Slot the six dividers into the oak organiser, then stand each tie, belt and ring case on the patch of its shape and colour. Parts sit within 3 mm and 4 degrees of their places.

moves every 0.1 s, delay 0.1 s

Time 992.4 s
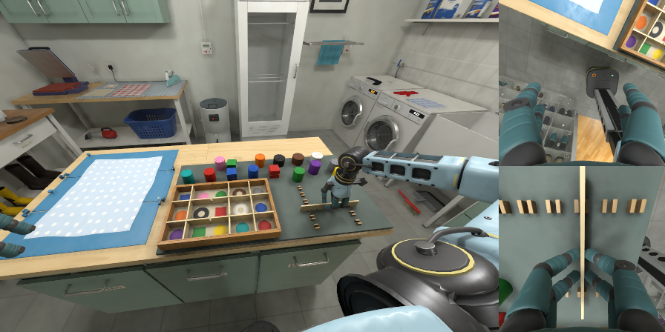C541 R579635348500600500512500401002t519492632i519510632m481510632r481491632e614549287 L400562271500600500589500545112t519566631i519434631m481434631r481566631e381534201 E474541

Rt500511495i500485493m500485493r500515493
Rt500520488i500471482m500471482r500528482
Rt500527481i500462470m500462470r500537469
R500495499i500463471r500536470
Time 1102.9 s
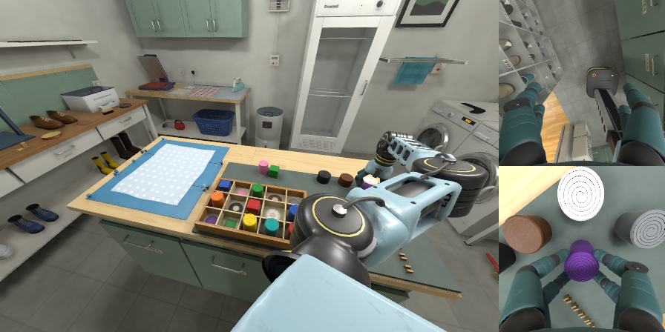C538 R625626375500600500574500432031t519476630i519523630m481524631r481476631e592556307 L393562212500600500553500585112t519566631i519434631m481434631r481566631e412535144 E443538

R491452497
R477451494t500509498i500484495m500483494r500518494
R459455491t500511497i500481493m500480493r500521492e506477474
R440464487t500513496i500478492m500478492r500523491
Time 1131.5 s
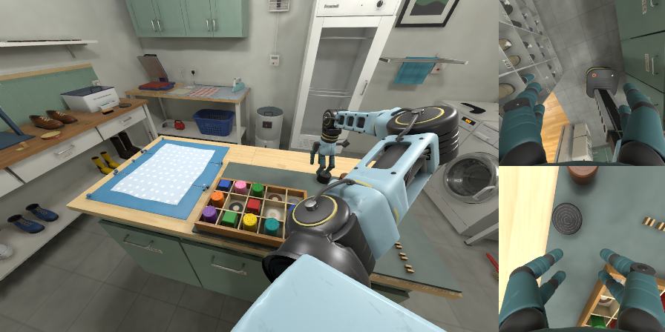C538 R582616397499600500504500400051t519466631i519533631m481533631r481467631e580541323 L393562212500600500553500585112t519566631i519434631m481434631r481566631e412535144 E443538

R535523520501509499500
R521521512
R510515506
hold
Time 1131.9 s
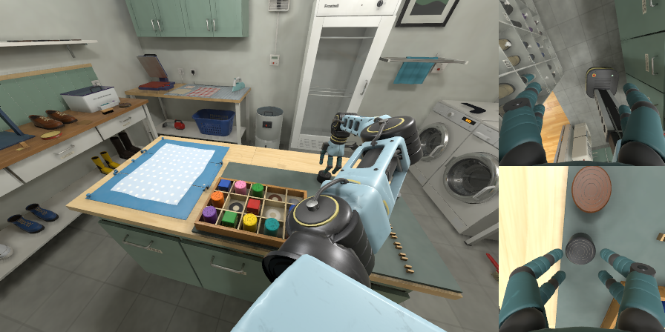C538 R591622402499600500496500400051t519466631i519533631m481533631r481467631e576548329 L393562212500600500553500585112t519566631i519434631m481434631r481566631e412535143 E443538

R501502500500500499500
hold
hold
hold
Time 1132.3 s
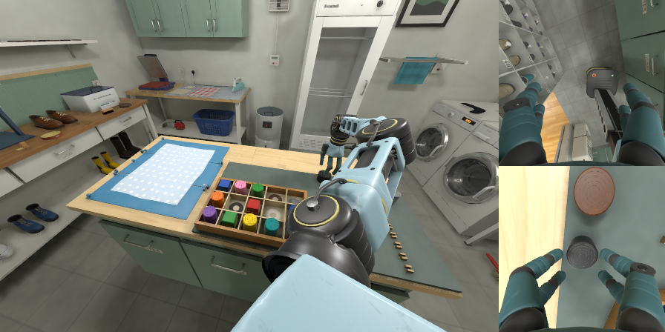C538 R592623403500600500496500400051t519466631i519533631m481533631r481467631e575549330 L393562212500600500553500585112t519566631i519434631m481434631r481566631e412535144 E443538

hold
hold
hold
hold
R500499498
hold
hold
R500499498
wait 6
R500506499t500494500i500506500m500506500r500494500
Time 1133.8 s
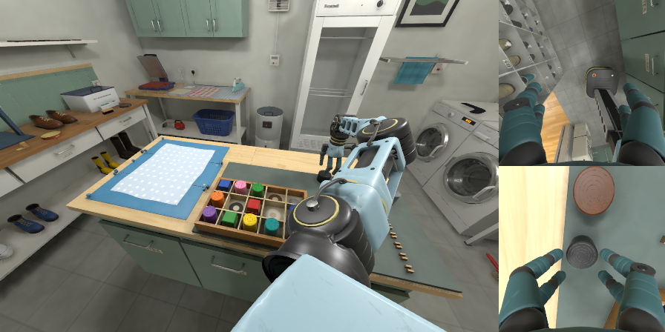C538 R591623402500600500496500400051t519466631i519533631m481533631r481467631e575548330 L393562212500600500553500585112t519566631i519434631m481434631r481566631e412535144 E443538

R500513499
R500519499
R501521498
R501519499
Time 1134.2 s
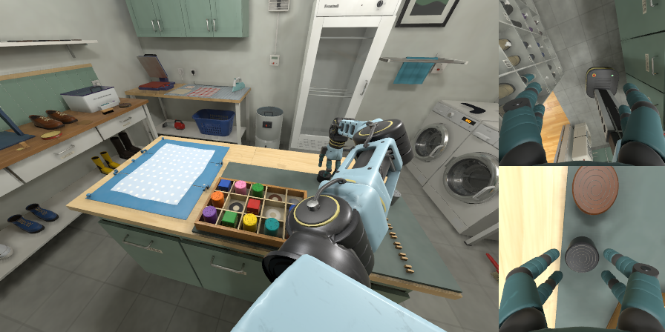C538 R591628403500600500496500400062t519461631i519539631m481538631r481462631e574550331 L393562212500600500553500585112t519566631i519434631m481434631r481566631e412535144 E443538

R500515498
hold
R500504498
hold
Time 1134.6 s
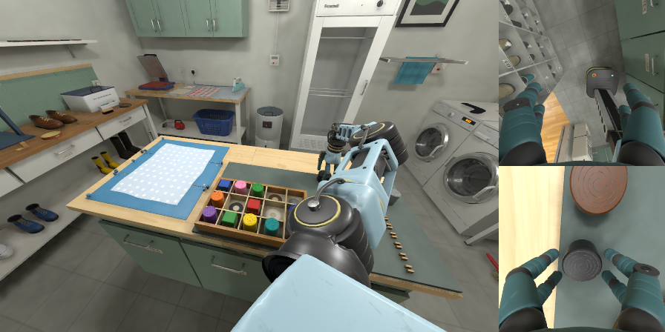C538 R591632402500600500496500400062t519460631i519539631m481539631r481461631e574552332 L393562212500600500553500585112t519566631i519434631m481434631r481566631e412535144 E443538

hold
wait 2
Rt499510500i500495500m500495500r500505500
hold
Rt500505500i500495500r500505500
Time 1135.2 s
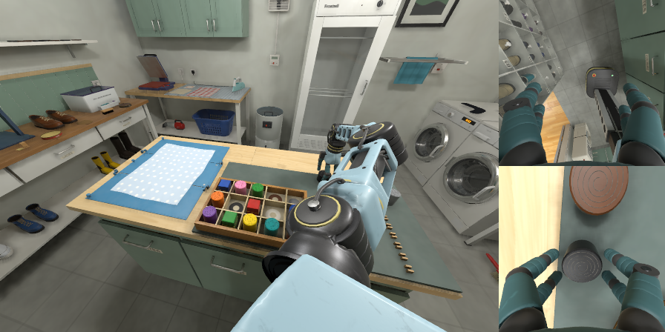C538 R591632402500600500496500400056t519465631i519537631m481537631r481463631e574552332 L393562212500600500553500585112t519566631i519434631m481434631r481566631e412535144 E443538

Rt500504500i500495500m500495500r500505500
Ri500495500m500495500r500505500
Rt500501500i500499500m500499500r500501500
Rt500507499i500490499m500490499r500510499
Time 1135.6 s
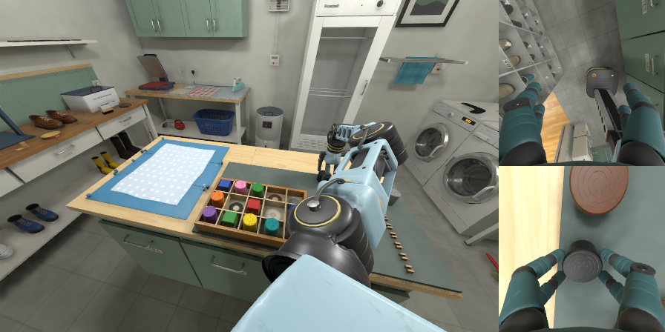C538 R591632402500600500496500400046t519470631i519532631m481532631r481468631e574552332 L393562212500600500553500585112t519566631i519434631m481434631r481566631e412535144 E443538

Rt500515496i500478495m500478495r500521495
Rt500520494i500471491m500470491r500529491
Rt500516496i500476493m500476493r500523493
R500495499t500511497i500482495m500482495r500517495
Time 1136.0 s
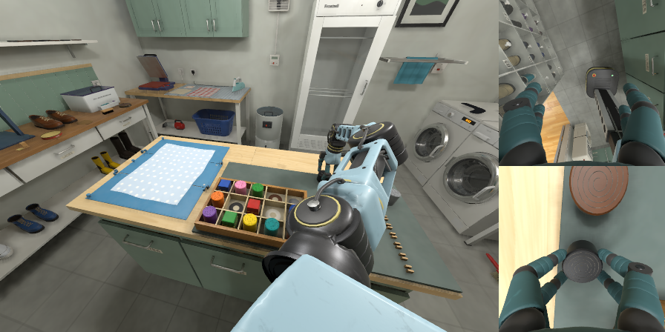C538 R591632402500600500496500400041t519472630i519529631m481530631r481471631e574552332 L393562212500600500553500585112t519566631i519434631m481434631r481566631e412535144 E443538

R500487499t500508498i500487497m500486497r500512497
R500477499t499505499i500490498m500490498r500509498
R500467498t499504499i500492498m500491498r500508498
R499457498i500493499m500492499r500508499
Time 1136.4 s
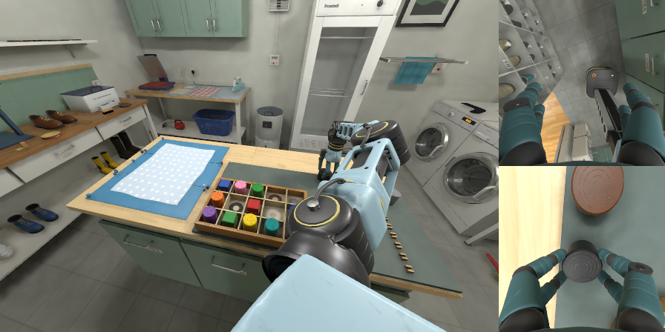C538 R591627402500600500496500400042t519471630i519530631m481530631r481470631e575550331 L393562212500600500553500585112t519566631i519434631m481434631r481566631e412535143 E443538

R497449497t500506499i500491498m500490498r500510498
R488446493500501500500t500508499i500489498m500488498r500511498e511479484
R473449487500502500500r500512498
R455457480500503500500
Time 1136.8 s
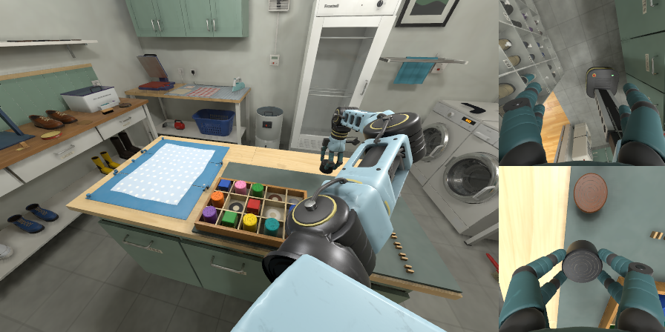C538 R588612401500600500495500400042t519471631i519530631m481531631r481470631e578543326 L393562212500600500553500585112t519566631i519434631m481434631r481566631e412535143 E443538

R439468473500504500500r500511498
R428478468500504500500
R422488465500504501500t500505499i500491498m500490498r500509498
R419494464499504501500i500492498m500491498r500508498
